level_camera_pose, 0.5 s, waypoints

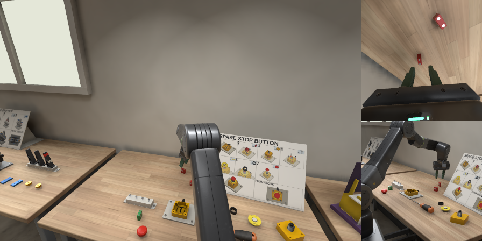R 18 565 830, -27 94 21, -61 0 -79, 35. Base. Camera 639, 0 34 94, 100 0 0
R504641458473594521439500421035 B500500500

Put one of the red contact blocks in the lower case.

R505648459473594521439500421031
